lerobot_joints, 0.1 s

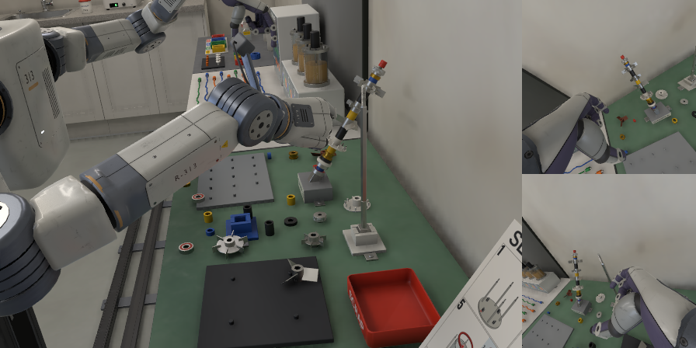R joints 68 62 -60 103 101 -40 45, 591 -164 302, -5 82 -57, 100 8 2, 49, tips 15 0 124, 15 86 120, 6 44 74, -10 40 66, -21 39 60. L joints 80 59 -50 110 69 -94 46, 554 284 354, 2 -7 -100, -100 -4 -2, 52, tips 15 0 124, 15 -90 125, 6 -44 74, -10 -40 66, -21 -39 60. Torso joints 653. Camera 491 -976 612, 3 90 -43, 99 -8 -9
{"right_j1.pos": 67.6, "right_j2.pos": 61.7, "right_j3.pos": -60.1, "right_j4.pos": 102.9, "right_j5.pos": 101.3, "right_j6.pos": -40.2, "right_j7.pos": 45.3, "right_grip.pos": 51, "right_thumb_x.pos": 15.2, "right_thumb_y.pos": 0.2, "right_thumb_z.pos": 124.3, "right_index_x.pos": 15.2, "right_index_y.pos": 85.5, "right_index_z.pos": 120.0, "right_middle_x.pos": 6.0, "right_middle_y.pos": 43.7, "right_middle_z.pos": 74.4, "right_ring_x.pos": -10.1, "right_ring_y.pos": 40.3, "right_ring_z.pos": 66.5, "right_little_x.pos": -21.4, "right_little_y.pos": 38.8, "right_little_z.pos": 59.9, "left_j1.pos": 80.5, "left_j2.pos": 58.5, "left_j3.pos": -49.8, "left_j4.pos": 109.5, "left_j5.pos": 69.0, "left_j6.pos": -93.6, "left_j7.pos": 45.9, "left_grip.pos": 54, "left_thumb_x.pos": 15.3, "left_thumb_y.pos": 0.1, "left_thumb_z.pos": 124.4, "left_index_x.pos": 15.4, "left_index_y.pos": -90.1, "left_index_z.pos": 125.2, "left_middle_x.pos": 6.0, "left_middle_y.pos": -43.6, "left_middle_z.pos": 74.4, "left_ring_x.pos": -9.7, "left_ring_y.pos": -39.9, "left_ring_z.pos": 66.0, "left_little_x.pos": -21.5, "left_little_y.pos": -38.9, "left_little_z.pos": 60.2, "t1.pos": 653.2}

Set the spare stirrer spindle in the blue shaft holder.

{"right_j1.pos": 71.6, "right_j2.pos": 53.1, "right_j3.pos": -60.2, "right_j4.pos": 91.2, "right_j5.pos": 102.2, "right_j6.pos": -49.0, "right_j7.pos": 34.0, "right_grip.pos": 36, "right_thumb_x.pos": 15.2, "right_thumb_y.pos": 11.2, "right_thumb_z.pos": 114.3, "right_index_x.pos": 16.2, "right_index_y.pos": 74.5, "right_index_z.pos": 108.0, "right_middle_x.pos": 6.0, "right_middle_y.pos": 43.7, "right_middle_z.pos": 74.3, "right_ring_x.pos": -10.2, "right_ring_y.pos": 40.5, "right_ring_z.pos": 66.4, "right_little_x.pos": -21.5, "right_little_y.pos": 39.0, "right_little_z.pos": 59.9, "left_j1.pos": 75.6, "left_j2.pos": 55.4, "left_j3.pos": -50.5, "left_j4.pos": 110.7, "left_j5.pos": 64.6, "left_j6.pos": -88.1, "left_j7.pos": 55.0, "left_grip.pos": 39, "left_thumb_x.pos": 15.3, "left_thumb_y.pos": -10.9, "left_thumb_z.pos": 113.3, "left_index_x.pos": 16.4, "left_index_y.pos": -78.1, "left_index_z.pos": 107.2, "left_middle_x.pos": 6.0, "left_middle_y.pos": -43.6, "left_middle_z.pos": 74.2, "left_ring_x.pos": -9.7, "left_ring_y.pos": -39.9, "left_ring_z.pos": 65.8, "left_little_x.pos": -21.4, "left_little_y.pos": -38.9, "left_little_z.pos": 60.1, "t1.pos": 653.1}
